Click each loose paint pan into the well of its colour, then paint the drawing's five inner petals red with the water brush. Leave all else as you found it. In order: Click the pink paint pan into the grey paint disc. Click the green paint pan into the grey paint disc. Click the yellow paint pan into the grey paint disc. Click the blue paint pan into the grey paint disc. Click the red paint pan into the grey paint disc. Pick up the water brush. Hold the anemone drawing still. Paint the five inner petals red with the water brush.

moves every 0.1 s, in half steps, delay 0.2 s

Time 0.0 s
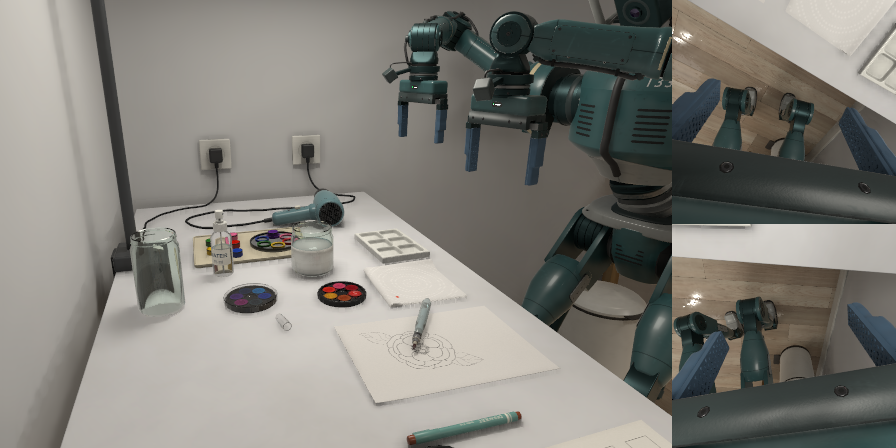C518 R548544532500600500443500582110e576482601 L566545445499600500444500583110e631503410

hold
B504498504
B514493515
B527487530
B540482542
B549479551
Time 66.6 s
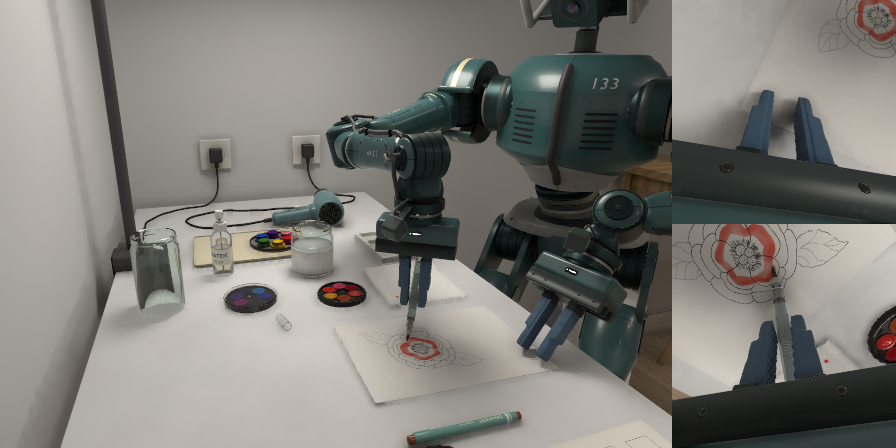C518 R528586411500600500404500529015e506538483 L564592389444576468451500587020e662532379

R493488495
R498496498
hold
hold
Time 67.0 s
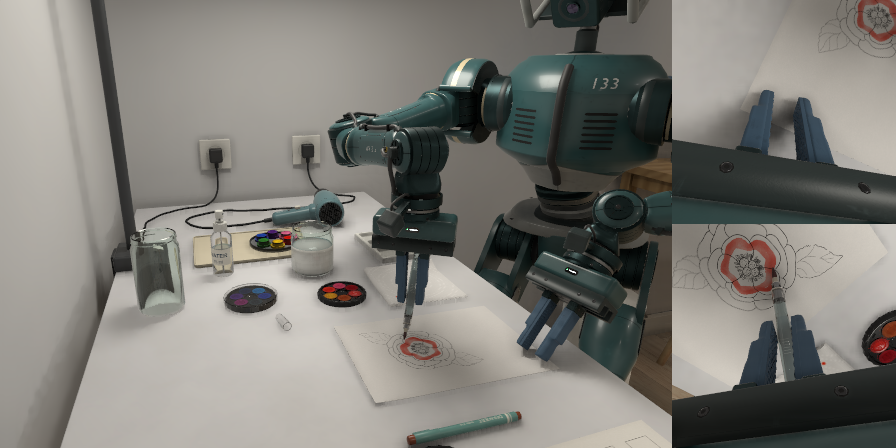C518 R526584409500600500404500529015e507537481 L564592389444576468451500587020e662532379

R492494513
R484486533
R474484556
R466488574
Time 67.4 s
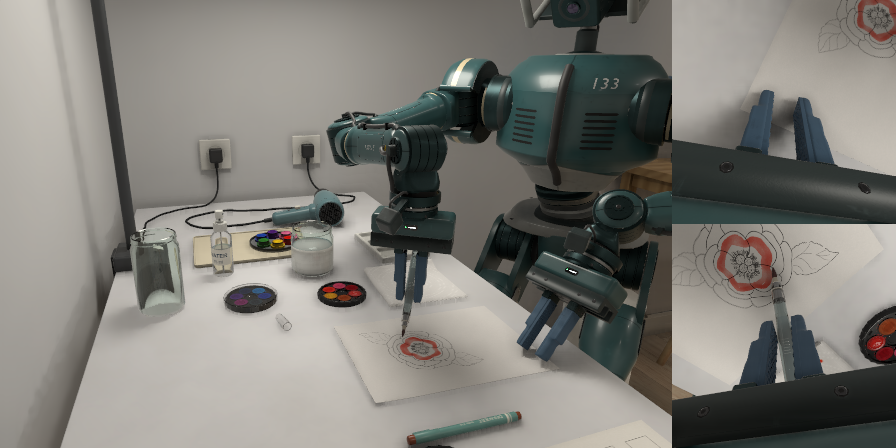C518 R525582412500600500404500529015e505536484 L564592389444576468451500587020e662532379

R460494587
R456500591e461498593
R458504589e467494594
R463506580
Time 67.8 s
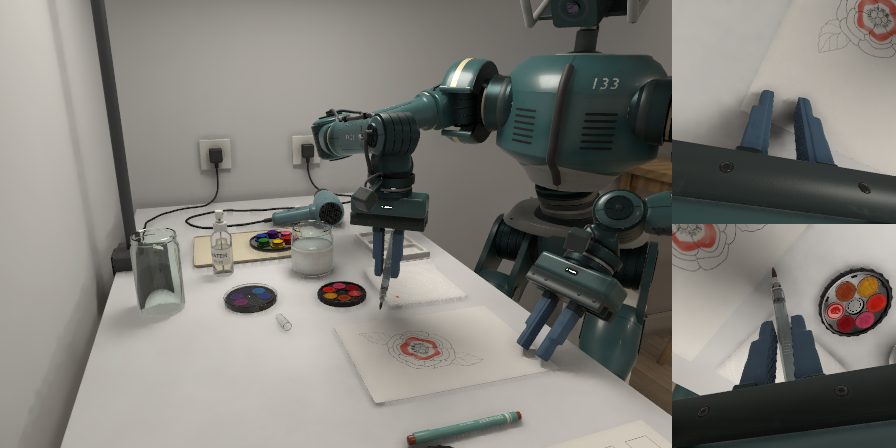C518 R517580430500600499404500529015e496537501 L564592389444576468451500587020e662532379

R470510561
R479514537
R490514516
R496510503
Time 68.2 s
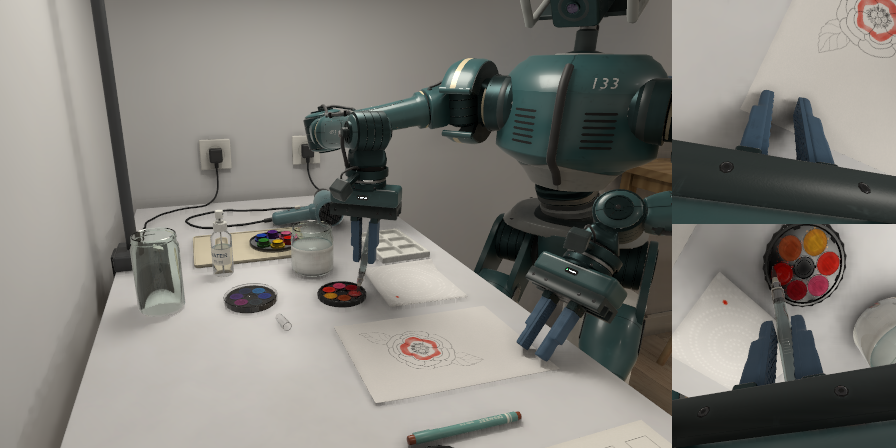C518 R510582443500600499404500529015e493537515 L564592389444576468451500587020e662532379

R502506500
R506502501
R503500506
R499500506
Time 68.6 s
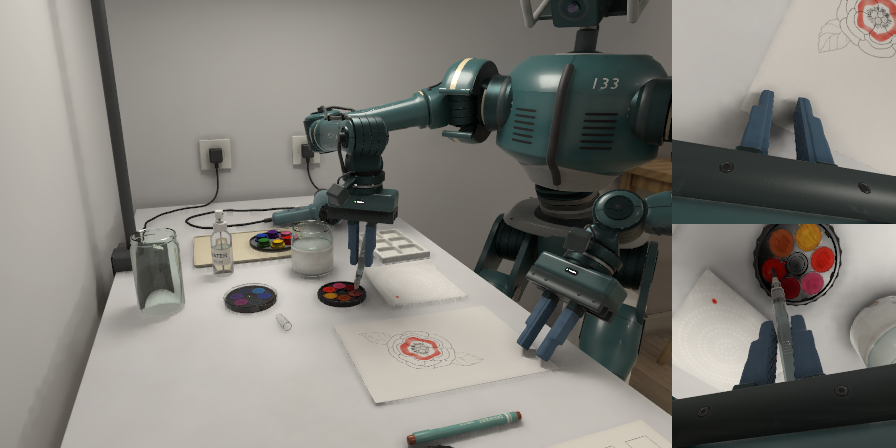C518 R510584444500600500404500529015e493537516 L564592389444576468451500587020e662532379

R494500503
R493500497
R497500494
R501500492
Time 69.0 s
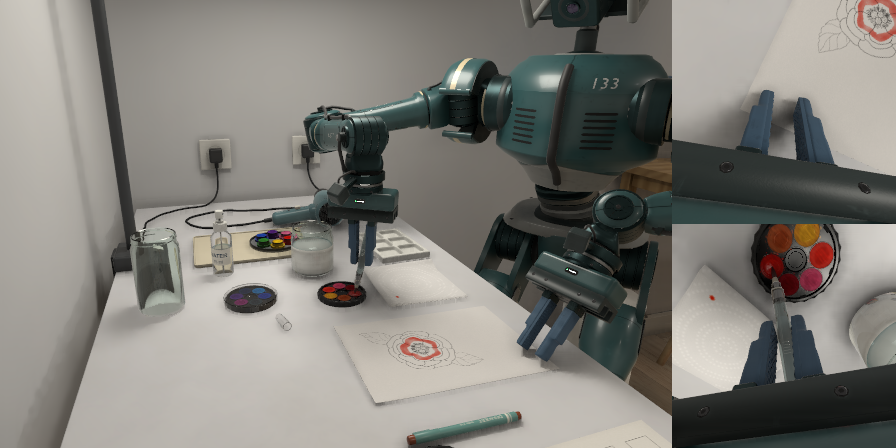C518 R510584444500600500404500529015e493537517 L564592389444576468451500587020e662532379

R505492491
R508486485
R522486458
R536492430
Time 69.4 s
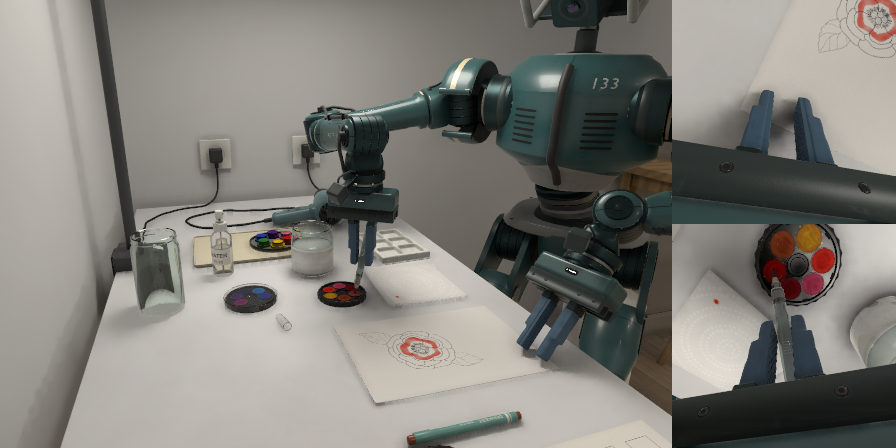C518 R511582442500600500404500529015e493537514 L564592389444576468451500587020e662532379

R548498410
R551502404
R549506408e541496405
R543510419e540496424
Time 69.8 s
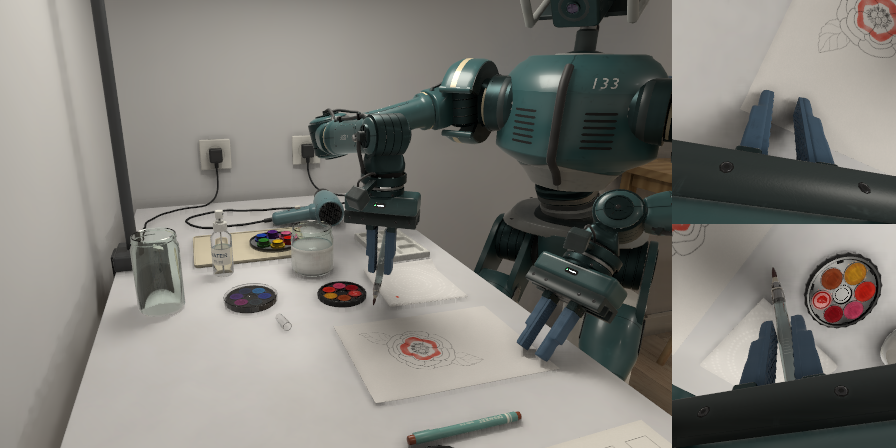C518 R518581427500600500404500529015e496537501 L564592389444576468451500587020e662532379

R530512441e533498445
R519510463
R508506483
hold
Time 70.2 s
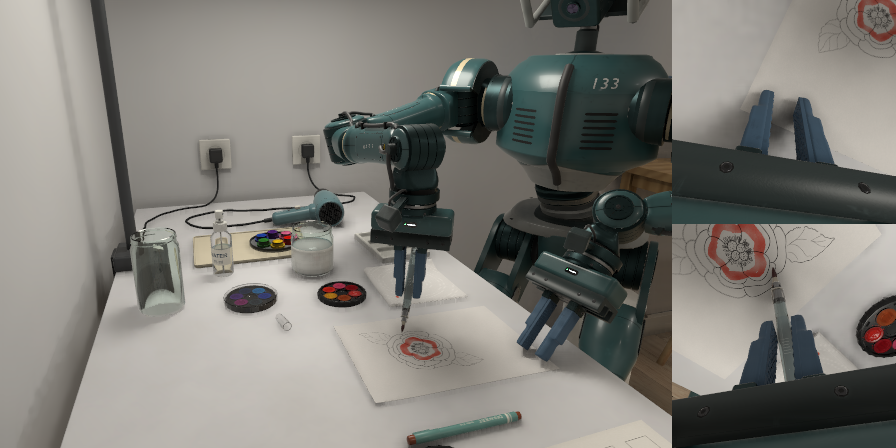C518 R527583411500600500404500529015e506537483 L564592389444576468451500587020e662532379

R500502500
hold
R500502500
R499508496
R499514492
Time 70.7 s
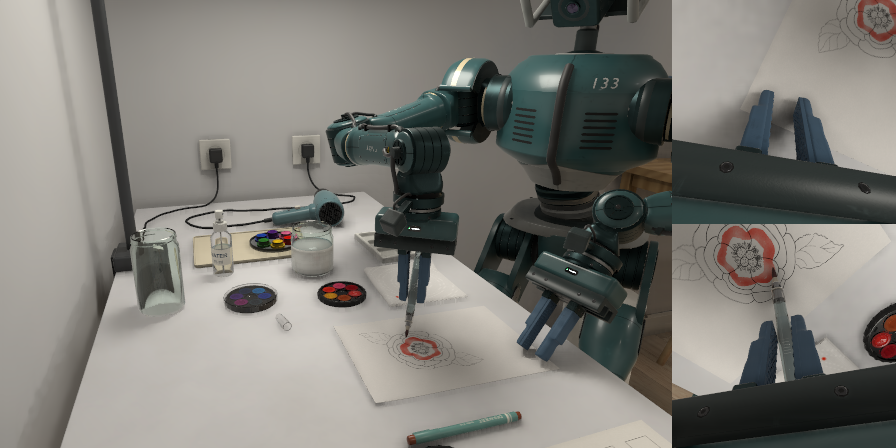C518 R527584411500600500404500529015e506537482 L564592389444576468451500587020e662532379

R493512491
R485504492
R484498490
R490498485
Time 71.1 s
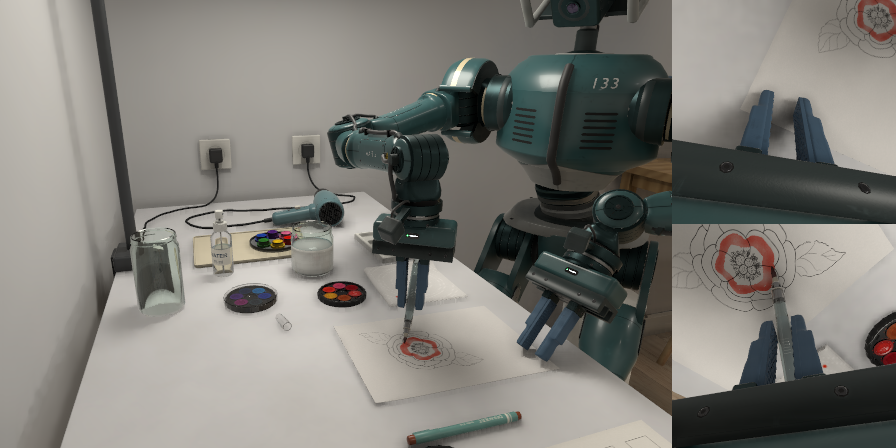C518 R526586409500600500404500529015e507538481 L564592389444576468451500587020e662532379

R499500478
R504500473
R508500475
R509500479
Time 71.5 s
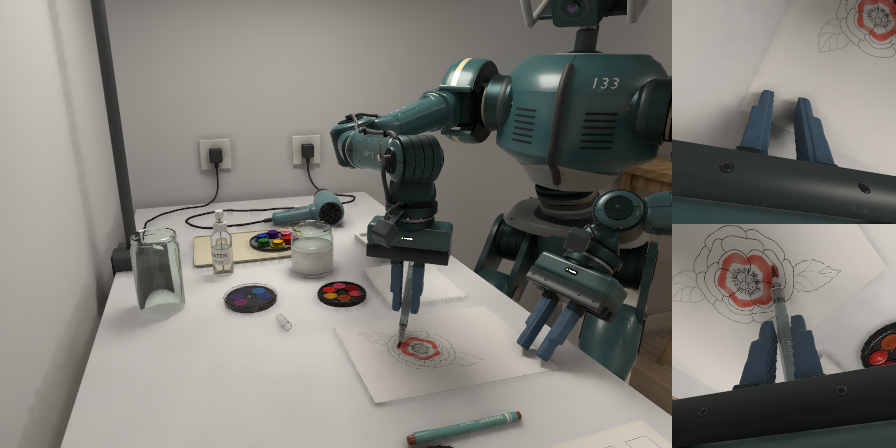C518 R524586406500600500404500529015e508537479 L564592389444576468451500587020e662532379

R513500490
R518500501
R516502500
R511502490
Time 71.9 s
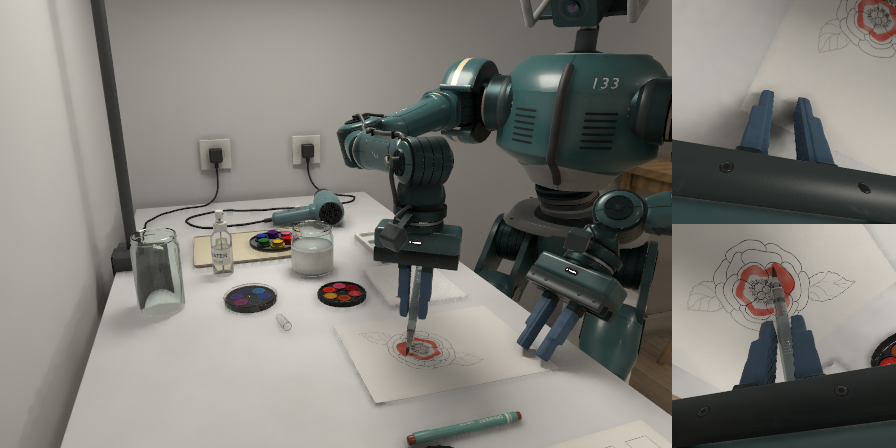C518 R527586402500600500404500529015e511537475 L564592389444576468451500587020e662532379

R510500484
R512500484
R519500489
R524500497
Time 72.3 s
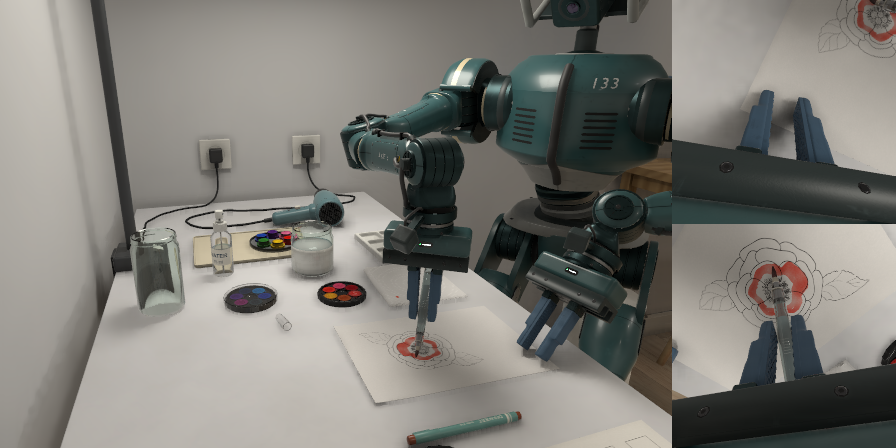C518 R530586400500600500404500529015e514537473 L564592389444576468451500587020e662532379

R521500507
R516500512
R514500510
R515502508
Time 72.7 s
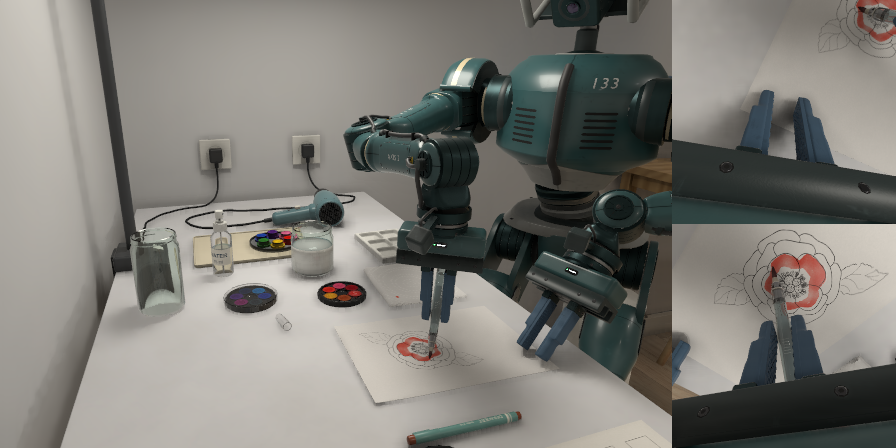C518 R534586401500600500404500529015e514537473 L564592389444576468451500587020e662532379

R516502510
R514500512
R508500517
R503500522
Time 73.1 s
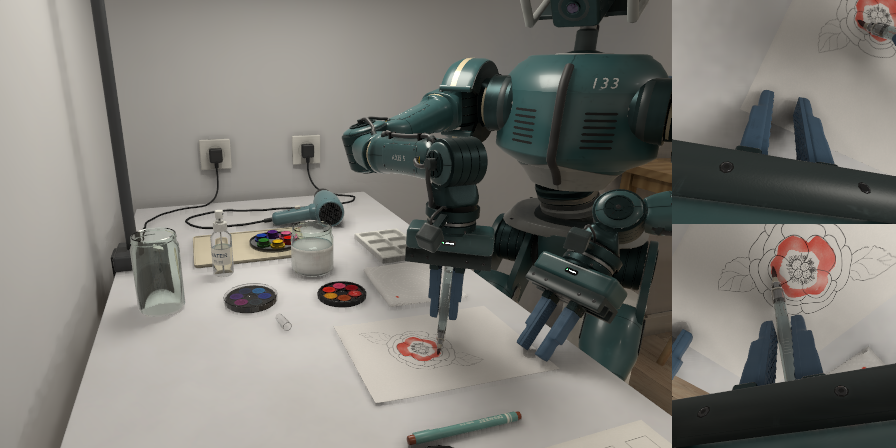C518 R537586403500600500404500529015e514538473 L564592389444576468451500587020e662532379

R495500519
R488500514
R495500511
R508500513e493498507
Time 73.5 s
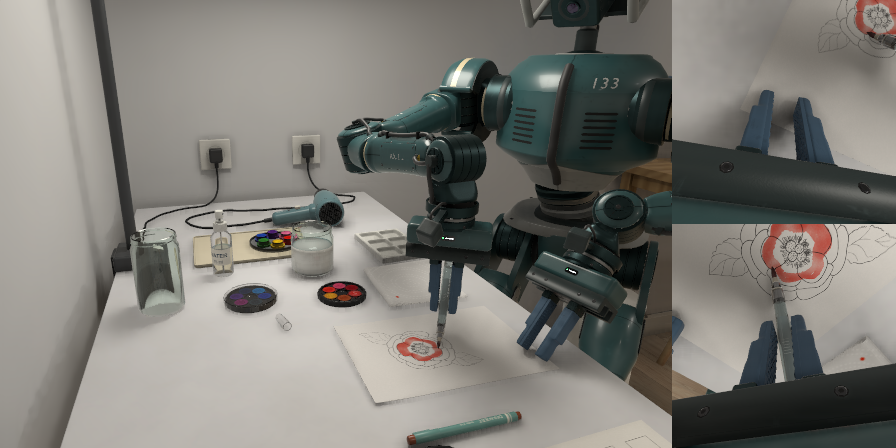C518 R537586407500600500404500529015e511539476 L564592389444576468451500587020e662532379

R508502515e491496509
R498500516
R490500518
R484500518
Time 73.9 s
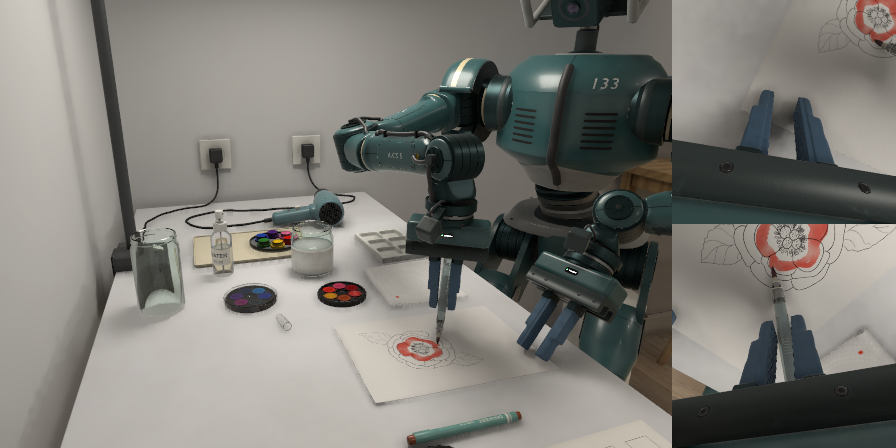C518 R538586410500600500404500529015e509539479 L564592389444576468451500587020e662532379

R481500509
R480500499
R481502497
R486500502
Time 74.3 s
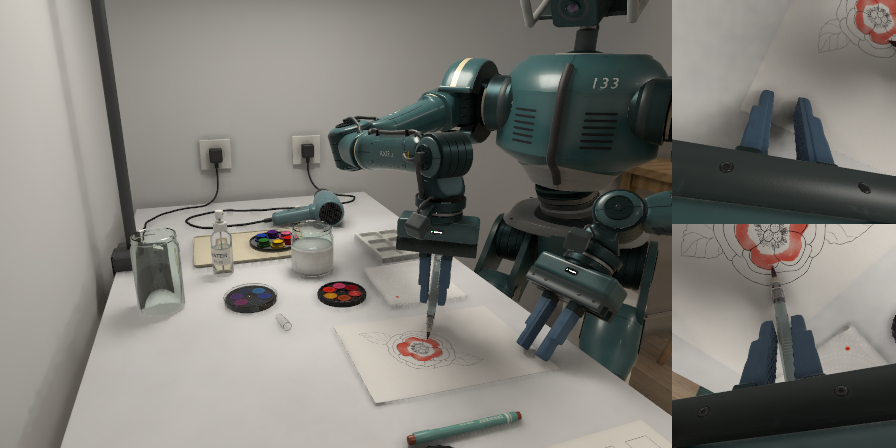C518 R534586412500600500404500529015e507539482 L564592389444576468451500587020e662532379

R488500512
R488500516
R483502508
R479500495
